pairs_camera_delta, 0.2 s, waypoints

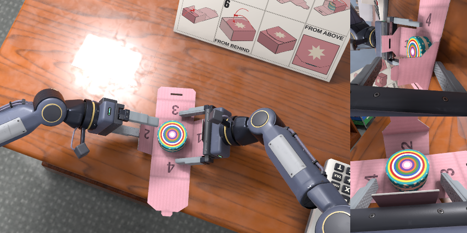R 20 51 1331, -82 12 56, 8 -95 31, 110. L -71 25 1277, 90 20 39, -43 26 86, 91. Base. Camera 1294, 0 -32 -95

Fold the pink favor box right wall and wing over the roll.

R: position x=+1 y=+2 z=+4 rotation rx=-0.3 ry=+0.6 rz=-0.1 grip=+1 | L: position x=+1 y=+0 z=+3 rotation rx=+0.4 ry=+0.0 rz=+0.0 grip=-23 | base forward=+0 left=+0 turn_left=+0.0
